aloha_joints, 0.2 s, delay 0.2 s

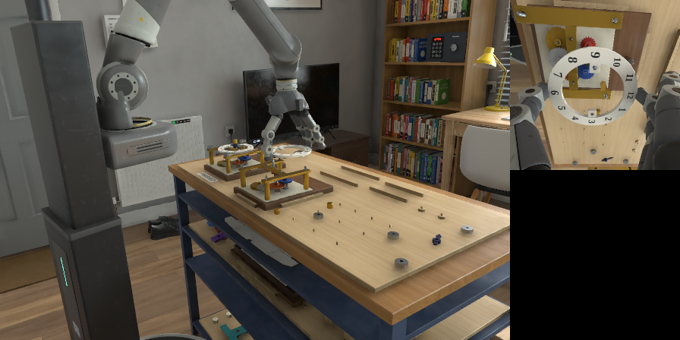R joints 20 21 -5 122 -7 41 -27, 473 -188 161, 3 -1 -100, 98 -19 3, 126, tips 0 -79 176, 30 103 173, 0 71 178, -30 99 175. Torso joints 835. Base. Camera -375 -1000 461, 63 72 -30, 74 -67 -5
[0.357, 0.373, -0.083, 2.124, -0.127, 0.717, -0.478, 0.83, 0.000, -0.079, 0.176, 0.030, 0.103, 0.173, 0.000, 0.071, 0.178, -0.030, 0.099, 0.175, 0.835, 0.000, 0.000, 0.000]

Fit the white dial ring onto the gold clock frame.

[0.318, 0.364, -0.071, 2.257, -0.088, 0.585, -0.398, 0.73, 0.000, -0.062, 0.178, 0.030, 0.107, 0.170, 0.000, 0.046, 0.179, -0.030, 0.098, 0.175, 0.835, 0.000, 0.000, 0.000]
